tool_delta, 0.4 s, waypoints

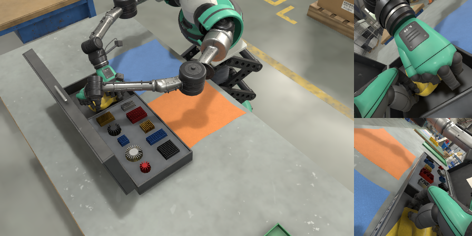R -263 971 949, 1 100 -1, 60 -2 -80, 0, tips 14 39 123, 23 53 125, 6 55 125, -10 42 58, -22 41 53. L -342 972 889, 1 100 -1, 62 -1 -79, 0, tips 14 -36 124, 23 -50 126, 6 -50 124, -10 -42 58, -22 -42 53. Base. Camera 1003, -2 76 65, 100 2 0

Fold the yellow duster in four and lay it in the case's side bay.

R499500502500500500524t502488501i500513500m500511499r500499505l500499505 L499501502500500500524t501508500i500484500m500484501r500501506l501502506 B500500500
